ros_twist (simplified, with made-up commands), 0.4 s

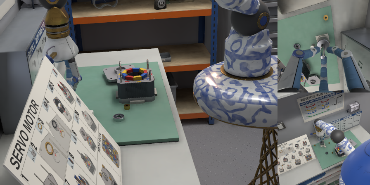R 601 148 118, 0 0 -100, 73 -68 0, 22, tips 0 -20 146, 15 9 147, -17 10 146. Base. Camera 451 1180 583, -4 -90 -43, -100 7 -5

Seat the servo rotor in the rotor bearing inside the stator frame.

twist: {linear: {x: 0.000, y: 0.000, z: 0.000}, angular: {x: 0.00, y: 0.00, z: 0.00}}
gripper: {position: 0.008}
thumb: {thumb_x: 0.000, thumb_y: 0.012, thumb_z: 0.000}
index: {index_x: -0.014, index_y: -0.008, index_z: 0.001}
middle: {middle_x: 0.013, middle_y: -0.008, middle_z: 0.000}
cmd_vel: {linear: {x: 0.000, y: 0.000}, angular: {z: 0.000}}
